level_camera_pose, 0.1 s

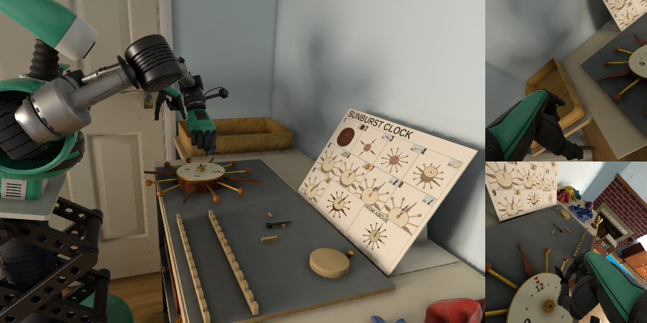R -96 336 970, 0 100 -1, 42 -1 -91, 3, tips 18 33 107, 18 57 108, 7 45 63, -10 42 56, -22 42 51. L -261 290 1263, 0 100 1, -95 0 -31, 61, tips 15 6 124, 15 -98 126, 6 -43 74, -10 -40 66, -22 -39 60. Base. Camera 457, 1 34 94, 100 -3 0
R476584493500600499542499409003t500500500i500500500m500500500r500500500l500500500 L435572566500600501405500469061t500500500i500500500m500500500r500500500l500500500 B500500500

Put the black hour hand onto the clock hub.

R471585498500600500537500407000t500504497i501493496m500499501l501499501 L435572566500600501405500469062t501499500i500498499m499500500
